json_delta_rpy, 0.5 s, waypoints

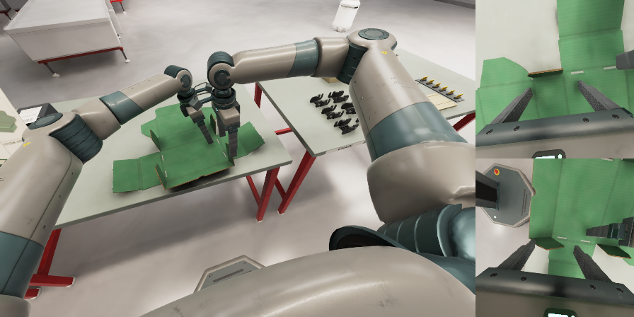R 544 -125 89, -2 0 -100, 100 8 -2, 101. L 710 -69 17, 2 -21 -98, -100 -9 0, 120. Base. Camera 123 -24 552, 58 -19 -79, -32 -95 0

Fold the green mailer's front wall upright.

{"right": {"position": {"x": -61.0, "y": 47.3, "z": -13.2}, "rotation": {"roll": 13.7, "pitch": -0.3, "yaw": -0.2}, "grip": 0.78}, "left": {"position": {"x": -6.4, "y": 73.7, "z": 17.4}, "rotation": {"roll": 6.4, "pitch": 0.6, "yaw": -0.2}}, "base": {"forward": -0.1, "left": -0.4, "turn_left": 0.0}}
